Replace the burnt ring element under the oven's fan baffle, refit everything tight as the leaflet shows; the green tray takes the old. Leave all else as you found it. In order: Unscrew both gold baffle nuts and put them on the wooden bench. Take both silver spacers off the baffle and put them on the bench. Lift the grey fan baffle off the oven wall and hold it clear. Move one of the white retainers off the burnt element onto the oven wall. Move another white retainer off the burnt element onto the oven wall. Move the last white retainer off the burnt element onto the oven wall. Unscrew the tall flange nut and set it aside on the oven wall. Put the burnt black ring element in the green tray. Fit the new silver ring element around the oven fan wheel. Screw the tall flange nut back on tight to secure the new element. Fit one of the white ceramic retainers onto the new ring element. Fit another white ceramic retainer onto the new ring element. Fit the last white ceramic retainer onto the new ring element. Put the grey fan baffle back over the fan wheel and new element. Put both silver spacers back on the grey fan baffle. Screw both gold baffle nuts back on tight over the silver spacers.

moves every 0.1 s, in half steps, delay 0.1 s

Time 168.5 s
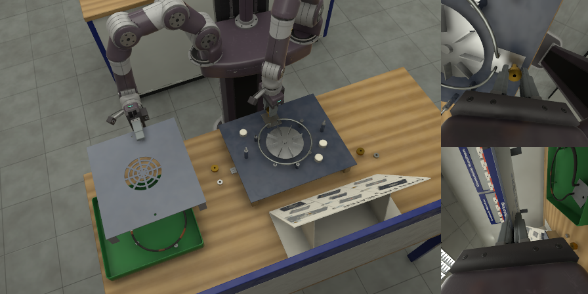C559 R416764415533494406502600494008e412701478 L527793461500600500475500597027e541673488

L503498503500618500500
L503498503500616500500
L503498503500616500500
L503498503500618500500
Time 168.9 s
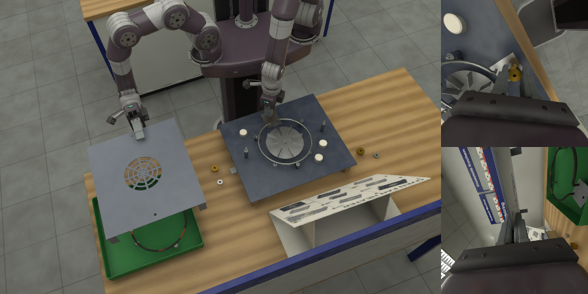C559 R416764415533494406502600494008e412701478 L527793461500600500560500580027e541673488

L503498503500620500500
L503498503500616500500
L503498503500616500500
L503498503500612500500
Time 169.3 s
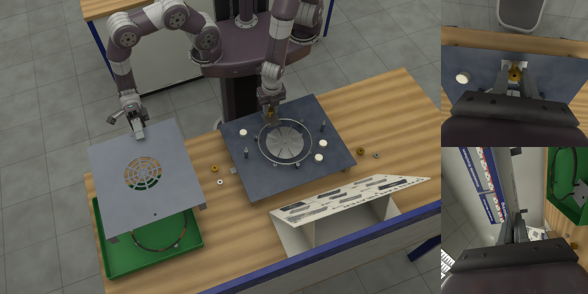C559 R416764415533494406502600494008e412701478 L527793461500600500600500502027e541673488

L503498503500592500500
L503498503500576500500
L503498503500566500500
L503498503500564500500
